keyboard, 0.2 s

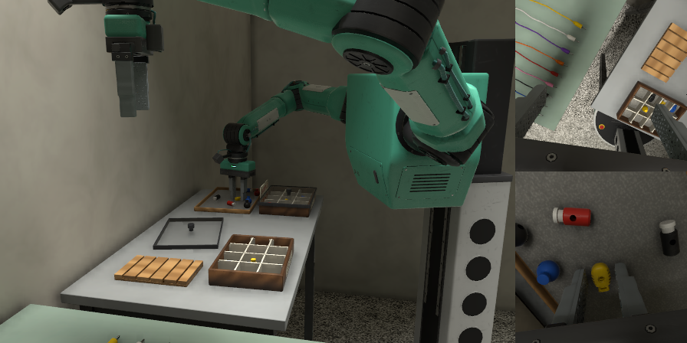R -68 400 1380, 0 100 0, -87 0 49, 29. L -181 45 643, 0 100 0, -10 0 99, 110. Camera 419, 0 22 97, 100 1 0

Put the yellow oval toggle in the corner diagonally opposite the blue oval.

R> f1 x29
